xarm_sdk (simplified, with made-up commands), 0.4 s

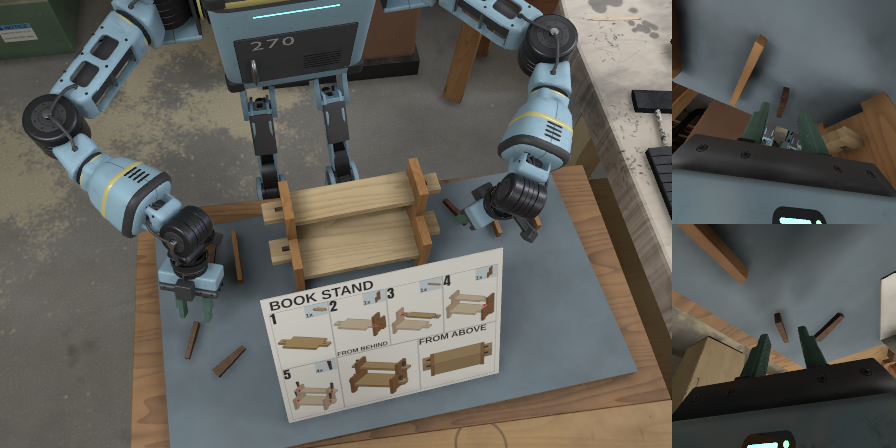R 601 -300 84, 38 -14 -91, 38 93 1, 40. L 496 300 85, -38 -15 -91, 37 -93 -1, 40. Base. Camera 1063 -108 1227, -46 9 -88, 20 98 0
right.set_servo_cartesian([601.3, -300.0, 83.9, 179.3, 24.2, 157.6])
right.set_gripper_position(306)
left.set_servo_cartesian([495.9, 299.9, 85.2, -179.7, 24.1, 22.0])
left.set_gripper_position(312)
base.move(0.0, 0.0, 0.0)

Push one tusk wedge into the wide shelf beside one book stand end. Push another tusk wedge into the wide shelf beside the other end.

right.set_servo_cartesian([609.4, -308.7, 62.4, 179.4, 24.1, 157.0])
right.set_gripper_position(187)
left.set_servo_cartesian([486.5, 296.2, 62.9, -179.7, 24.1, 22.5])
left.set_gripper_position(188)
